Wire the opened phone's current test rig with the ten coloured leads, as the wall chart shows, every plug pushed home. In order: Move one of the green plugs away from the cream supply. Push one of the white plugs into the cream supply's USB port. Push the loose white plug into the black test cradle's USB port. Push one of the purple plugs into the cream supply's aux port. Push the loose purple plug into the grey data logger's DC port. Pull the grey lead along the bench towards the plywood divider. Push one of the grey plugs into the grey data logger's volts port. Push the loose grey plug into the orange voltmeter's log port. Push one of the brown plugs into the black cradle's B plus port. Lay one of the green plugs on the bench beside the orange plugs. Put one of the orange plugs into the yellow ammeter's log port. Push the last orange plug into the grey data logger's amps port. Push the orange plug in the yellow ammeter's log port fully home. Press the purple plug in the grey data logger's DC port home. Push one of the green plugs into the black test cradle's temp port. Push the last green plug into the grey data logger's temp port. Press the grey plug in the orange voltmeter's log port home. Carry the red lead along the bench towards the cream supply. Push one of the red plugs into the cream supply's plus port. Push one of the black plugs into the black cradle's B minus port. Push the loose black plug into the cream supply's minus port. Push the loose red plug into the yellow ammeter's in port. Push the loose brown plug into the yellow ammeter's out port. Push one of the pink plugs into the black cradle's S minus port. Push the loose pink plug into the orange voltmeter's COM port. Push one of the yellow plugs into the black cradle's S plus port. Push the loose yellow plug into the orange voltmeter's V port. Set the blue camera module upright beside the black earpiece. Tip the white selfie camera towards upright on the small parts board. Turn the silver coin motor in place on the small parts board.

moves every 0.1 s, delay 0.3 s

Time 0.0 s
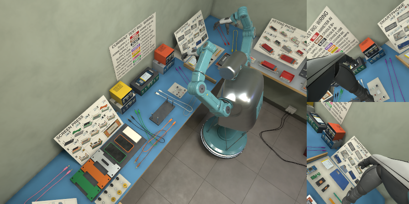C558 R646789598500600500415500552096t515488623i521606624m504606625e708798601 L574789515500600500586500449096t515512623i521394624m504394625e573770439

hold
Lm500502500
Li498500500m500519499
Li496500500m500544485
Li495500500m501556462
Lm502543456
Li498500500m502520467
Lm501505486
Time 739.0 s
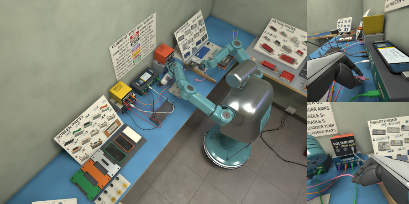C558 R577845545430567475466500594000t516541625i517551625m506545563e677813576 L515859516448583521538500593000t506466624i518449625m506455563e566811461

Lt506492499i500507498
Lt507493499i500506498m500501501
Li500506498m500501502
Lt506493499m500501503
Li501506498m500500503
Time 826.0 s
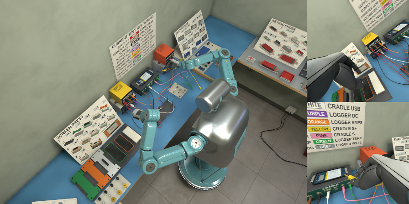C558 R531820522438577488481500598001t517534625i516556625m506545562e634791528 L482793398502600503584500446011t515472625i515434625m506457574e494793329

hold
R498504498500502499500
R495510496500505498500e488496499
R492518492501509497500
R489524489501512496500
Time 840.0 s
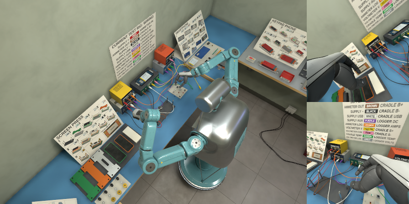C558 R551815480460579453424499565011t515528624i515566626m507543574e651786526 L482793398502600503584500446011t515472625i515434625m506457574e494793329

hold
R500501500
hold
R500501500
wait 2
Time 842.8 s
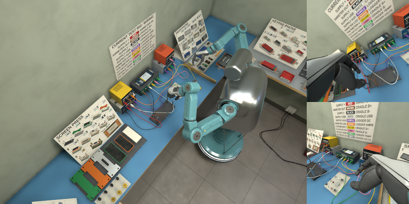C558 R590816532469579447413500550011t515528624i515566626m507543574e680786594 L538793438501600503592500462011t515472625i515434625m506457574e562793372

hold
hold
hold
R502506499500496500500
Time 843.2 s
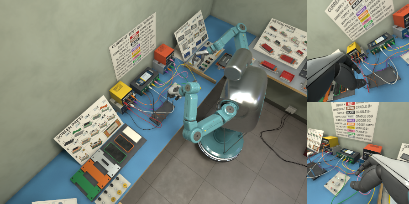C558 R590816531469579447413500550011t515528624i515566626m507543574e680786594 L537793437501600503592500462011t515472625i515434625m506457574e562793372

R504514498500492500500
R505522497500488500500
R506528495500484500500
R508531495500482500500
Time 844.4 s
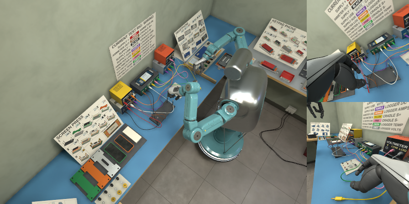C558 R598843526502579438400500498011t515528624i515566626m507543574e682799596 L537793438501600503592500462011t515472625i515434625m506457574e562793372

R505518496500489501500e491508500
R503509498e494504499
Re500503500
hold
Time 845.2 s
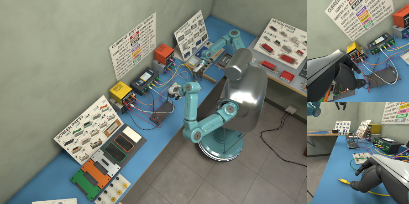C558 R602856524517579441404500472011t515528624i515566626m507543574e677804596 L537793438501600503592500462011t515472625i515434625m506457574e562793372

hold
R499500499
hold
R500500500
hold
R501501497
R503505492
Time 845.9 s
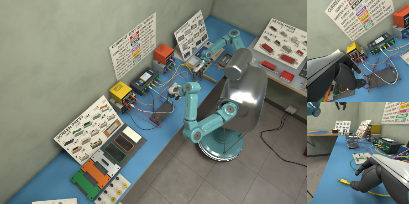C558 R601856524517579441404500472011t515528624i515566626m507543574e676804596 L537793437501600503592500462011t515472625i515434625m506457574e562793372

R505510486500499500500
R506514482
R505514482
R504514488
R503513493
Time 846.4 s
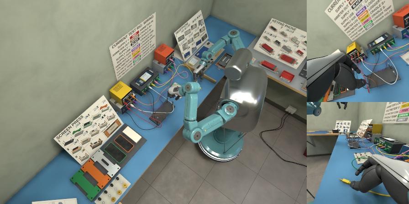C558 R603859519518579441404500471011t515528624i515566626m507543574e674804596 L537793437501600503592500462011t515472625i515434625m506457574e562793372

R502511496
R501507498
hold
R500501500
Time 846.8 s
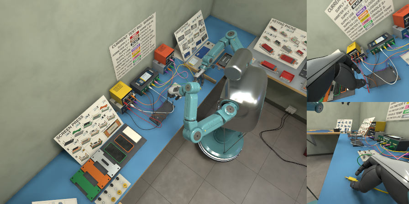C558 R604864515518579441404500471011t515528624i515566626m507543574e671806596 L537793438501600503592500462011t515472625i515434625m506457574e562793372

hold
hold
Rt501504500i501493499
hold
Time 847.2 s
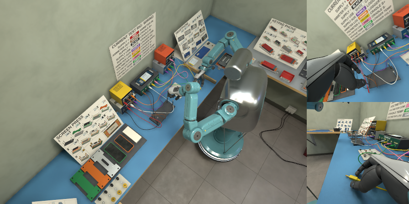C558 R604866514518579441404500471011t515528624i515566626m507543574e671807596 L537793438501600503592500462011t515472625i515434625m506457574e562793372

Ri500494500
Rt500503500i500496500
Rt500503500i500496500
Rt500503500i501495500
Rt500504500
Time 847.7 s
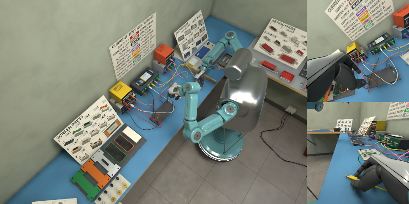C558 R604866514518579441404500471004t515532624i516560625m507543574e671807596 L537793438501600503592500462011t515472625i515434625m506457574e562793372

Rt500505499i501494498
Rt501512496i502488495m500500497
Rt502517493i503483492
Rm500500497
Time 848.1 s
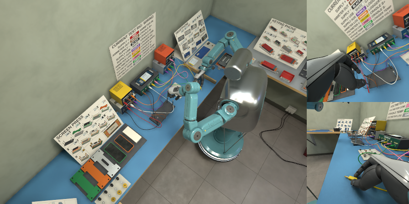C558 R604866514518579441404500471001t515534625i516557626m507543574e671807596 L537793438501600503592500462011t515472625i515434625m506457574e562793372

Rt502518494i503483493m500500497
Rm500500497
Rm500500497
R500499500
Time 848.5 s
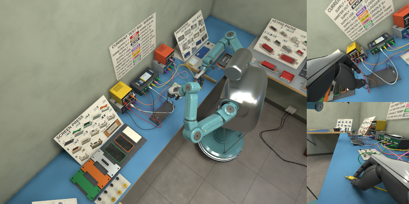C558 R604866514518579441404500471000t515535624i517555625m507543571e671807596 L537793437501600503592500462011t515472625i515434625m506457574e562793372

R499496501m500500497
R499492502500501500500t502512496i501488495m500500497e501493500
R498488504500502500500t502507498i499493498m500500497
R498486505500503499500t500499500i499501500m500501498
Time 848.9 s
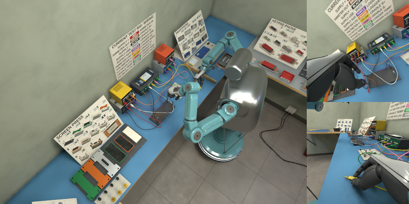C558 R604865514518579441404500471000t515536624i518555625m507544567e671806596 L537793438501600503592500462011t515472625i515434625m506457574e562793372

R497483505500503500500t501501500i500499500m500501500
R496482505500503500500t500497502i499504502m499500510
R495482505501503500500t500501502i499501502
R492481506501505500500i500499501
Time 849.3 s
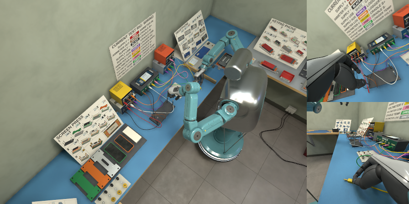C558 R604860516516579440403500474000t515540623i517550624m507544564e673803596 L537793438501600503592500462011t515472625i515434625m506457574e562793372

R488480508502507500500t500505500
R484478511502510500500t501506498i501494498
R488484509502508501500t502513495i502487495m500500497
R495493504t501506498i501494498
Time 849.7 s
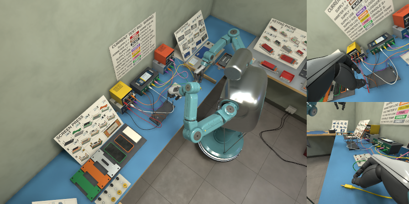C558 R601852518512579440402500480000t515539625i517552626m506544574e675800596 L537793437501600503592500462011t515472625i515434625m506457574e562793372

Rt501504499i501495499
Rt501503499i501496499m501500497
R501502500500499500500t501502499i501497499
R502505501500496500500t500496499i499505500m500500501
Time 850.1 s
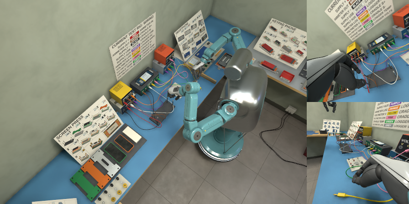C558 R597847521506581441401500489000t515541624i517551626m506544572e675798596 L537793437501600503592500462011t515472625i515434625m506457574e562793372

R503508503499492500500t500490500i498515502m500500504
R504511503499489499500t500489500i498516501m500500505
R505514503499488499500i498517501m500500503
R505515503498487500500i499509499
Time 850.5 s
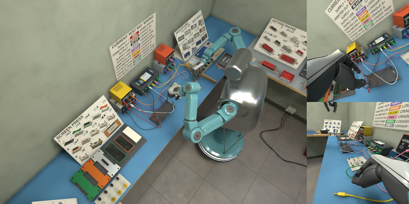C558 R597848522509581442401500485000t515538624i517551625m506544570e675799596 L537793437501600503592500462011t515472625i515434625m506457574e562793372

R504512501498488500500i499503499e496523499
R503509500499490500500i500499499e500537498
R503506502e504536497
R502504503500498500500e504520498
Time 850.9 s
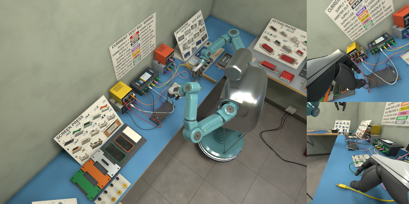C558 R600854523520579442405500468013t515528624i515567627m506544574e673805596 L537793437501600503592500462011t515472625i515434625m506457574e562793372

hold
hold
hold
R502503495
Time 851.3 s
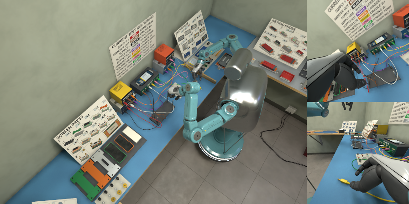C558 R601856524524579443408500461012t515527625i515566626m506544574e674815595 L537793438501600503592500462011t515472625i515434625m506457574e562793372

R505507489
R507512483
R508515481
R507515485t501501500
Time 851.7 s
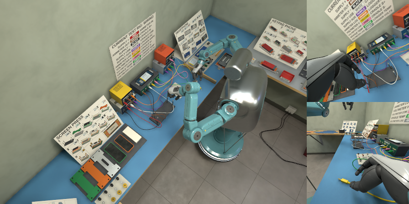C558 R602857521524579444408500461012t515527625i515566626m506544574e674815595 L537793438501600503592500462011t515472625i515434625m506457574e562793372

R504513491
R502511495t500501500
R502510497
hold
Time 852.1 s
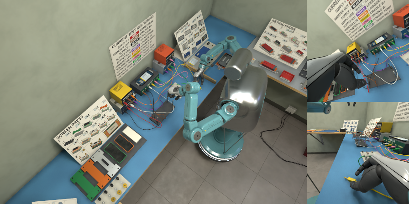C558 R604863515524579443408500461012t515528625i515566626m506544574e673818594 L537793437501600503592500462011t515472625i515434625m506457574e562793372

R500502500
hold
hold
R500501500
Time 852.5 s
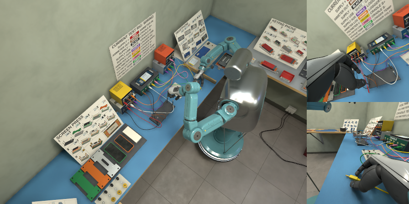C558 R605866514524579443408500461011t515528624i515566626m506544574e673819594 L537793438501600503592500462011t515472625i515434625m506457574e562793372

hold
R500501500
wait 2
Rt500505500i500495500
hold
Ri500494500
Rt499505500i500494500
Rt499505500i501493500
Rt499505500i501493500
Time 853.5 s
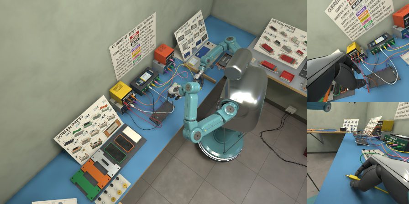C558 R605866514524579444408500461006t516532625i515562626m506544574e673819594 L537793437501600503592500462011t515472625i515434625m506457574e562793372

Rt499502499i500496499
Rt500508497i502490496m500500499
Rt501515494i503484493m500500497
Rt501520493i503481492
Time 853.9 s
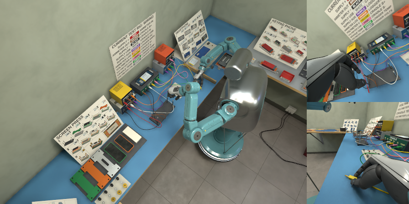C558 R605866514524579443408500461001t516535625i516558627m506544574e673819594 L537793438501600503592500462011t515472625i515434625m506457574e562793372

Rt501517494i503485494m500500497
Rt500511497i502490497m500500497
Rt500509497i501492497m500500497
Rm500500497
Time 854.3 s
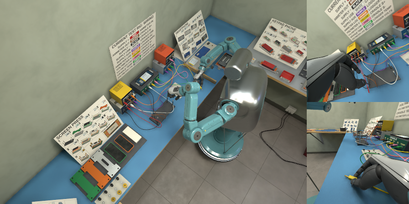C558 R605866514524579443408500461000t516535624i516555626m506544571e673819594 L537793437501600503592500462011t515472625i515434625m506457574e562793372

Ri501491497m500500497
Rm500500497
hold
Rm500500497
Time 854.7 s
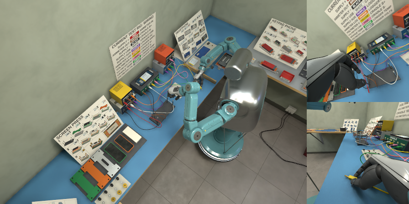C558 R605866514524579443408500461000t516535624i516556626m506544568e673819594 L537793437501600503592500462011t515472625i515434625m506457574e562793372

hold
hold
R500498501m500501498
R500496501500501500500
R499492502500502500500
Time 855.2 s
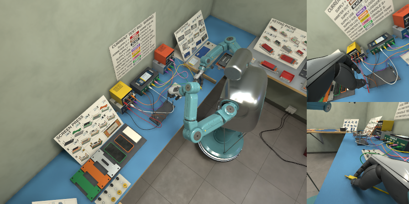C558 R605866514524579443408500461000t516535624i516556626m506544564e673819594 L537793437501600503592500462011t515472625i515434625m506457574e562793372

R499488502500502500500
R498485503500503500500
R497484504500503500500
R497484504500503500500
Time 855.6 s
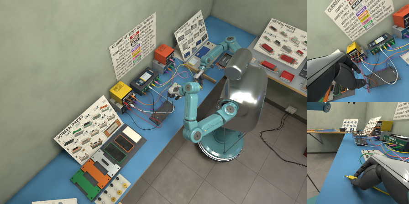C558 R604864515523579443407500462001t516535624i516556626m506545563e674818594 L537793438501600503592500462011t515472625i515434625m506457574e562793372

R497484504500504500500
R495484505500505500500
R492483506501506500500
R488481508502508500500
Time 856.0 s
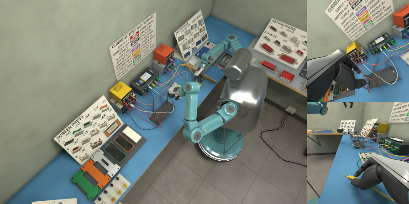C558 R603857517520579442406500467001t516535624i516556626m506545563e675815595 L537793438501600503592500462011t515472625i515434625m506457574e562793372

R486480510502510501500
R484479512503512501500
R482478513503513501500e495486500
R480479513503515500500
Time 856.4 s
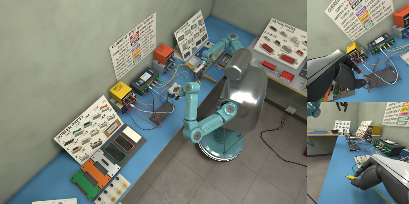C558 R599850520514580442403500477001t516535624i516556626m506545563e675812595 L537793437501600503592500462011t515472625i515434625m506457574e562793372

R480480513503516500500
R482482512503516500500
R484484512502517500500
R485486512501520500500
